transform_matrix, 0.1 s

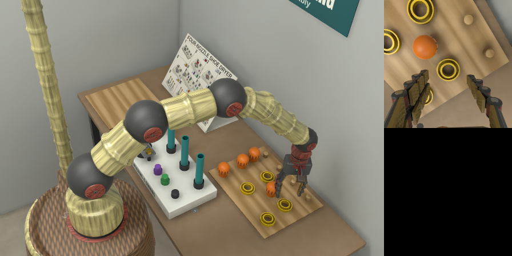R 747 42 853, -1 0 -100, 94 -34 -1, 69. Base. Camera 27 -809 2144, 25 68 -69, 95 -31 4
matrix: 0.344 0.939 -0.007 0.747 0.939 -0.344 -0.003 0.042 -0.005 -0.006 -1.000 0.853; gripper: 0.069
base: 0.000 0.000 0.000

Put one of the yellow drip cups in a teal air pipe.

matrix: 0.344 0.939 -0.007 0.748 0.939 -0.344 -0.003 0.042 -0.005 -0.006 -1.000 0.850
